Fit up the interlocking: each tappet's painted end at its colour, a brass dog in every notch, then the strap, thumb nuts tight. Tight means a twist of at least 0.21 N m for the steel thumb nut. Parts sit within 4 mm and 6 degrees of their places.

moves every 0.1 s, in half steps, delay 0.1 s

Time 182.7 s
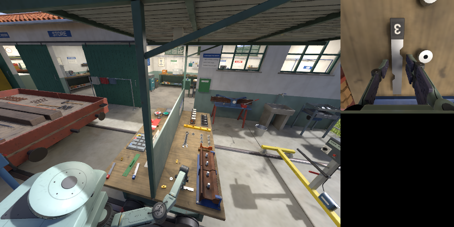C526 R538783422500600500523500597042e488732347

hold
R500498500500500500460
R500500500500500500460
R500500500500500500460
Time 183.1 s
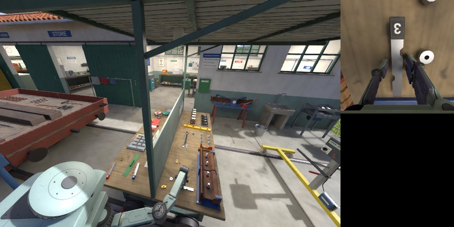C526 R538783422500600500523500597037e488732347

R500500500500500500463
hold
hold
hold
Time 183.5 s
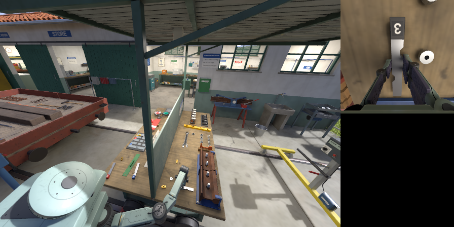C526 R538783422500600500523500597026e488732347

hold
hold
hold
R500480500
R500458500
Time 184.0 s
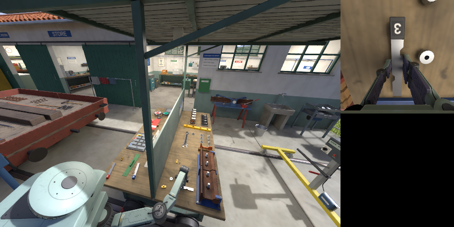C526 R539782422500600500523500597026e488731347

R498426500
R496404500
R498392500
R496396500
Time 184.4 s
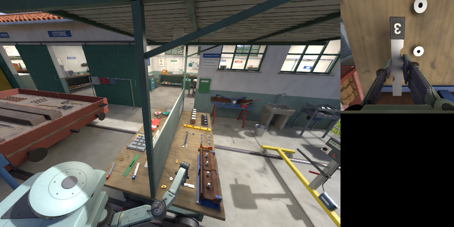C526 R538764422500600500523500597026e487722350

R492396498
R486392499
R482394495
R478400495
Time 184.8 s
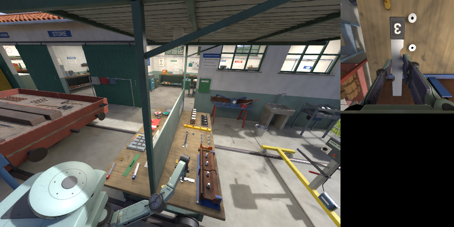C526 R536742421500600500523500597026e483711354

R480426497
R486450497
R492474498
hold
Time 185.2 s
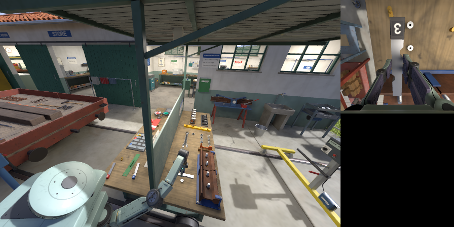C526 R532731421501600500523500597026e480705356

hold
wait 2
B499500499
B494500494
B485501485
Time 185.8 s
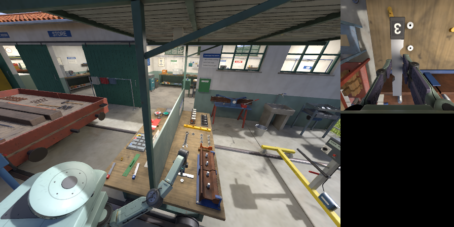C526 R532731420500600500524500597026e479705355

B474503475
R496492498500500500500 B464505464
B456506455
B448506447
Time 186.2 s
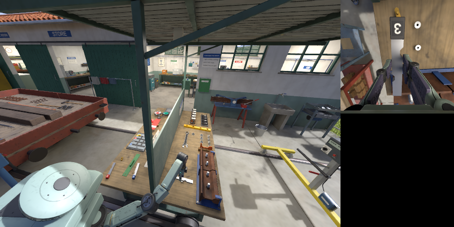C526 R527731405500600500532500595026e466705343

B442507442
B438509437
B435510435
B434510433
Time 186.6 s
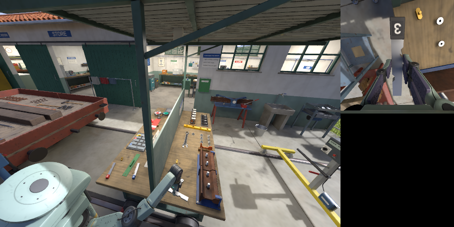C526 R511731374500600500549500587026e439705323

B434509433
B438509436
B443508442
B448507447
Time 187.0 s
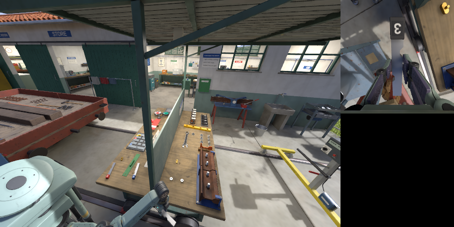C526 R487730344500600500565500576026e407705309

B456506455
B464504463
B474503473
B484502484
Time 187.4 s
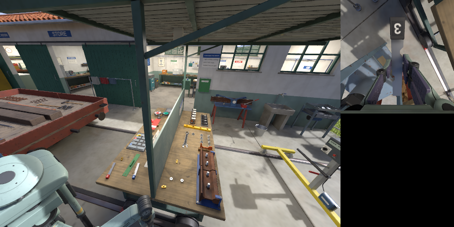C526 R468731327500600500574500567026e387705303

B493501494
B495500502
B489499508
B478499513
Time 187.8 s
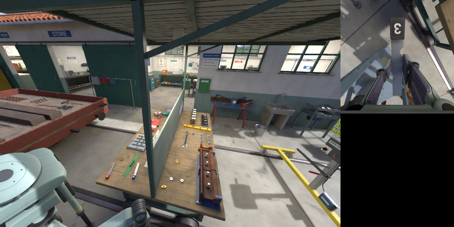C526 R465731326500600500575500566026e384705305

B469500517
B462500521
B455500525
B448499528
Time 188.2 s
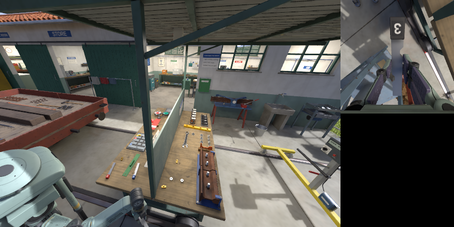C526 R455731346500600500571500570026e375705322

B442499532
B439499534
B435499537
B433499538
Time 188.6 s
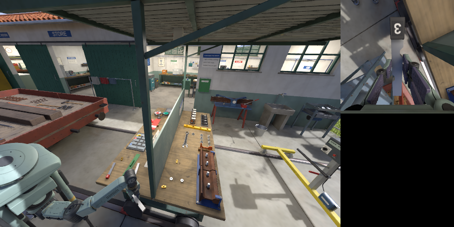C526 R434731379500600500564500577026e356705347

B430498540
B430498539
B431498538
B433499538
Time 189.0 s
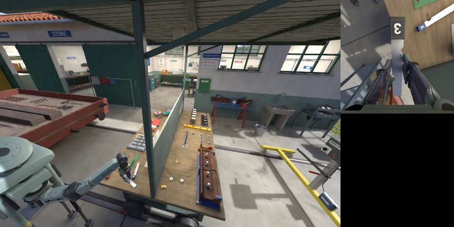C526 R405731415500600500554500584026e331705375

B435499537
B440499534
B444499532
B449499529
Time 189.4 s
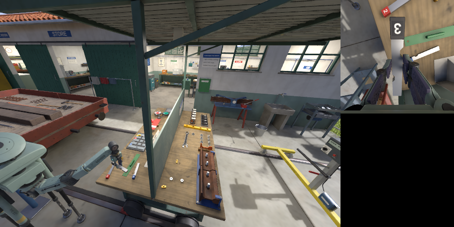C526 R374731445500600500545500589026e306705396

B454499526
B462500521
B470500516
B478500513
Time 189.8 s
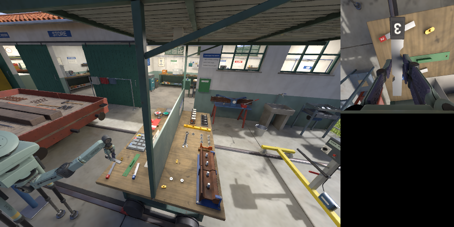C526 R352730463501600500538500592026e289705408

B487500508
hold
B500502501
B504506501
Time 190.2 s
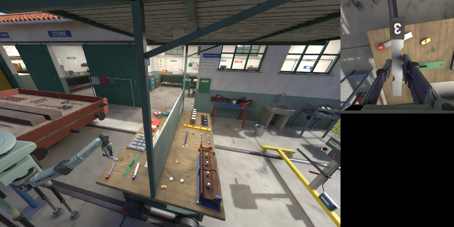C526 R346731468500600500536500593026e286705411

B507511502
B509515503
B511519504
B513523505
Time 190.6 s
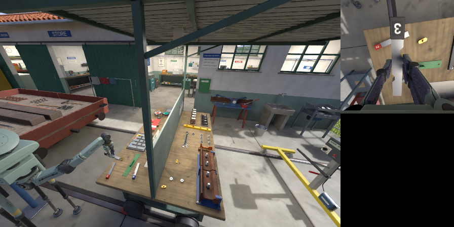C526 R350731474500600500536500593026e290705418

B516527505
B519530506
B521533507
B522535507
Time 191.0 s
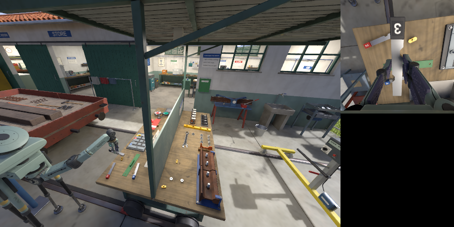C526 R357731489500600500534500594026e299705433

B523538507
B524540508
B525542509
B526543509
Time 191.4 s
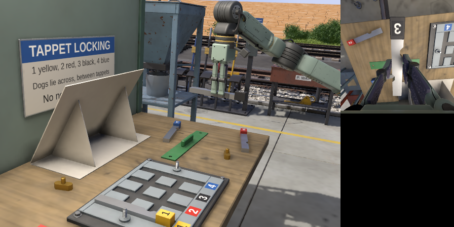C516 R544557517500600500450500414026e611531561

B527544508
B526543508
B526543509
B526543509
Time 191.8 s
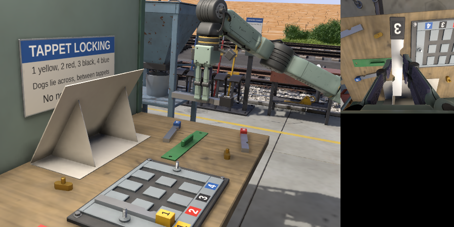C516 R528557496500600500452500412026e594531542

B526542508
B525540508
B523537508
B522536507
